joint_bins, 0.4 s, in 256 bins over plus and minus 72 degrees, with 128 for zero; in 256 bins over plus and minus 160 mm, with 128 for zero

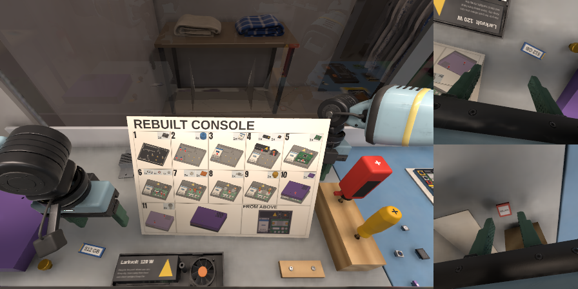R joints 114 43 -116 86 -74 78 42, 487 -289 32, -26 2 -97, -7 -100 0, 38. L joints 109 63 -94 140 85 -87 78, 320 241 112, 0 0 -100, -1 100 0, 78. Torso joints 459. Base. Head 0 47. Camera 160 0 524, 68 0 -74, 0 -100 0

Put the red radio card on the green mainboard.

124 127 128 126 127 125 127 88 128 128 128 128 128 128 128 180 128 128 128 128 128 128
